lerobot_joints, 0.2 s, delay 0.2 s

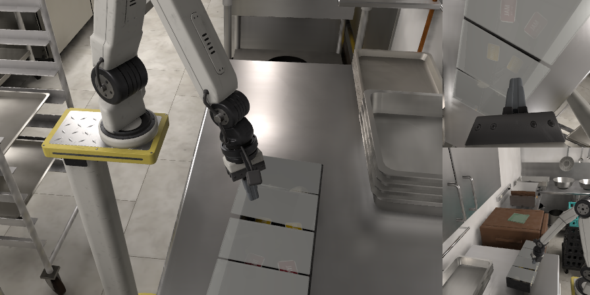R joints 29 10 139 0 15 -145, 409 -163 1008, 25 -14 -96, -87 -46 -16, 0. Camera 431 -791 1640, -10 77 -63, 99 12 -1
{"j1.pos": 28.6, "j2.pos": 9.9, "j3.pos": 138.8, "j4.pos": -0.5, "j5.pos": 14.5, "j6.pos": -144.7, "grip.pos": 0}

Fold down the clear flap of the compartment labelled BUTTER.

{"j1.pos": 28.7, "j2.pos": 11.3, "j3.pos": 139.0, "j4.pos": -0.4, "j5.pos": 12.9, "j6.pos": -144.8, "grip.pos": 1}
